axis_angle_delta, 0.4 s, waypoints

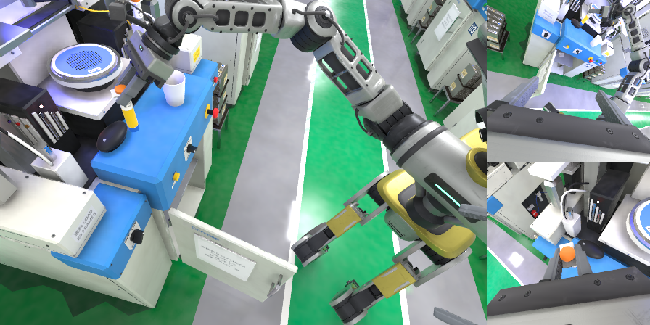R 613 -512 1064, 72 -1 -69, -1 -100 0, 23. L 377 43 1167, 19 -76 -62, -72 -54 43, 110. Camera 655 -34 1436, -39 -46 -80, -85 52 11

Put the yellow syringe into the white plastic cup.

right position: -9.5 -9.1 2.2; rotation: 0.01 0.00 -1.00 27.4; gripper: 0.9
left position: 0.0 0.0 0.0
